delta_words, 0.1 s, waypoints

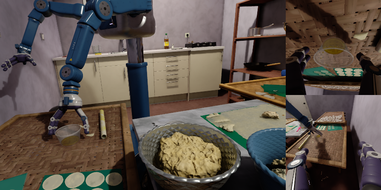R -718 73 975, 36 37 -86, -93 3 -38, 126, tips 0 -75 146, 12 74 147, -12 74 147. L -315 313 600, -3 90 -44, 100 1 -3, 122, tips 0 70 146, 12 -69 146, -12 -69 146. Camera 321, -2 29 96, 100 6 0

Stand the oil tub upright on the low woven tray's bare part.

R near 1 tipaway 0i500500500m500500500 L up 16 away 1 tipaway 0 open 1t500500500i500500500m500500500
